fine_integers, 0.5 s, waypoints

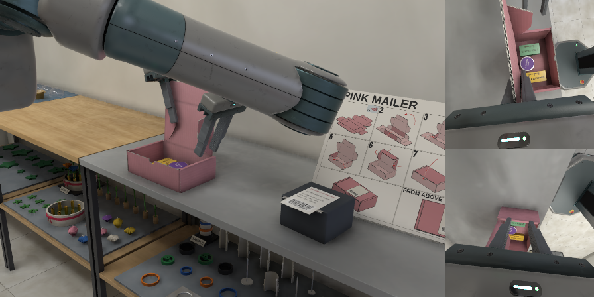R 536 -136 114, -1 41 -91, -100 0 1, 44. L 604 51 144, -8 -37 -92, -100 0 8, 9. Base. Camera -244 -877 492, 71 62 -33, 66 -75 1
53590,-13577,11420,-19918,19979,4394,4367,60363,5066,14413,19982,-19562,3014,915,0,0,0

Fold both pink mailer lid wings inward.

50612,-11434,6498,-19830,19833,4401,4367,60382,5076,14425,19972,-19561,3008,0,-3,7,0
